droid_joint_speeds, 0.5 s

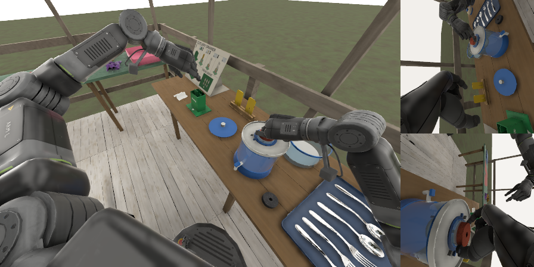R joints 52 31 -37 116 67 -75 -56, 487 -52 206, 63 13 -76, -20 98 0, 34, tips 16 13 124, 15 79 125, 6 46 62, -10 43 56, -22 42 51. L joints 105 65 -83 91 118 -62 -80, 549 289 331, 60 -3 -80, 4 100 0, 45, tips 15 -6 125, 15 -87 126, 6 -44 74, -10 -41 65, -22 -39 60. Torso joints 268. Base. Head 24 45. Camera 96 35 576, 60 29 -75, 40 -91 -2

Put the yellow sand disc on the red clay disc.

[0.08, 0.12, 0.12, 0.10, 0.15, -0.11, 0.11, 0.50, 0.000, -0.020, 0.000, 0.000, 0.022, 0.000, 0.000, -0.002, 0.011, 0.001, -0.002, 0.008, 0.000, -0.002, 0.005, 0.00, 0.00, 0.00, 0.00, 0.00, 0.00, 0.00, 0.54, 0.000, 0.000, 0.000, 0.000, 0.000, 0.000, 0.000, 0.000, 0.000, 0.000, 0.000, 0.000, 0.000, 0.000, 0.000, 0.000, 0.000, 0.000, 0.000, 0.00, 0.00]
